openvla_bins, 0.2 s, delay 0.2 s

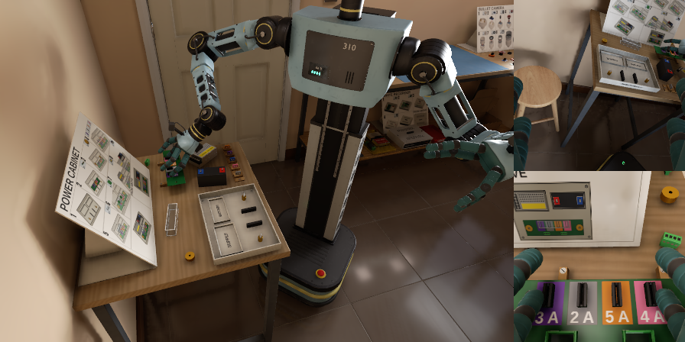R -308 -34 1069, -74 63 22, -30 -61 73, 85, tips 19 -51 131, 19 51 131, -19 55 130, -19 -55 130. L 400 12 659, -91 35 21, -21 -85 48, 112, tips 19 66 131, 19 -66 131, -19 -66 131, -19 66 131. Base. Camera 733, 2 -77 -64

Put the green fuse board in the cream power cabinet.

165 141 105 128 128 128 194 128 128 128 128 128 128 128 126 128 128 130 128 128 128 128 128 128 128 255 128 128 128 128 128 128 128 128 128 128 128 128 128 128 128
